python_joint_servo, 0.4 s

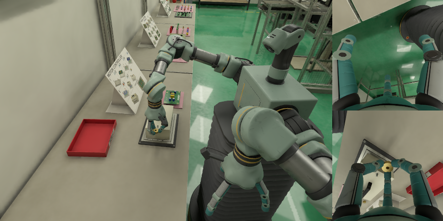R joints 109 18 -114 97 -98 85 -125, 491 -59 127, -1 0 -100, 99 -12 -1, 20, tips 0 -18 146, 16 8 146, -16 9 145. L joints 149 77 -113 122 -119 147 -101, 299 398 311, 0 0 -100, 0 -100 0, 142, tips 0 82 147, 71 -41 147, -71 -41 147. Torso joints 358. Base. Camera 504 694 823, -7 -79 -61, -100 7 1
right.servo_j([1.904, 0.317, -1.982, 1.697, -1.706, 1.480, -2.187])
right.gripper.move(0.020)
right.move_thumb(0.000, -0.018, 0.146)
right.move_index(0.016, 0.008, 0.146)
right.move_middle(-0.016, 0.009, 0.145)
left.servo_j([2.592, 1.341, -1.966, 2.123, -2.083, 2.564, -1.764])
left.gripper.move(0.142)
left.move_thumb(0.000, 0.082, 0.147)
left.move_index(0.071, -0.041, 0.147)
left.move_middle(-0.071, -0.041, 0.147)
torso.move(0.358)
base.move(0.000, 0.000, 0.000)

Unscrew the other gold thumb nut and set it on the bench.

right.servo_j([1.833, 0.170, -1.977, 1.560, -1.712, 1.453, -1.811])
right.gripper.move(0.005)
right.move_thumb(0.000, -0.003, 0.138)
right.move_index(-0.004, -0.004, 0.133)
right.move_middle(0.002, 0.000, 0.135)
